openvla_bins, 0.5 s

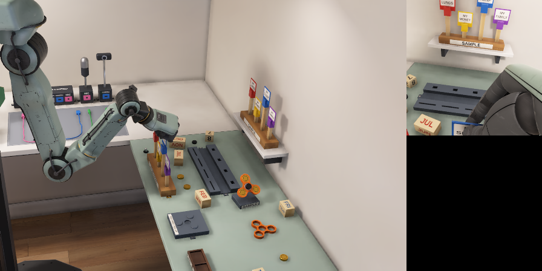R -140 -1 1903, -9 52 85, 99 2 10, 0, tips 19 48 148, 22 64 150, 8 54 76, -14 51 68. Base. Camera 1945, 6 -86 -50

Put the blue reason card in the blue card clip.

128 136 132 128 129 129 0 128 128 128 128 128 128 128 128 128 128 128 128 128 128 128
